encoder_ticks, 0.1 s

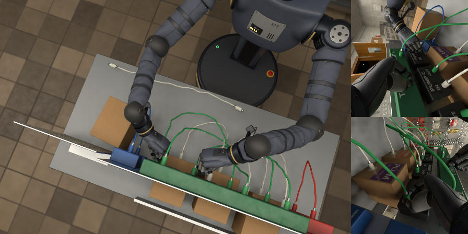R joints 67 22 -37 61 83 -69 -101, 737 -119 244, 70 18 -69, -25 97 0, 3, tips 21 35 124, 16 60 125, 7 45 63, -10 43 56, -22 42 51. L joints 77 17 -42 79 58 -76 -50, 695 53 362, 66 10 -74, -15 99 0, 0, tips 15 -42 124, 17 -53 126, 7 -44 68, -10 -41 61, -21 -40 55. Torso joints 607. Base. Camera 714 -30 1345, -13 -10 -99, -49 87 -2
2811,2293,1627,2737,2990,1262,901,3,21,35,124,16,60,125,7,45,63,-10,43,56,-22,42,51,2920,2240,1573,2948,2704,1186,1476,0,15,-42,124,17,-53,126,7,-44,68,-10,-41,61,-21,-40,55,607,0,0,2048

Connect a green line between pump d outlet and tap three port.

2801,2301,1623,2764,2969,1282,940,0,19,66,109,22,29,110,6,45,63,-11,42,56,-22,42,50,2920,2239,1573,2941,2705,1188,1471,1,15,-46,123,18,-50,125,7,-44,68,-10,-41,61,-21,-40,55,607,0,0,2048
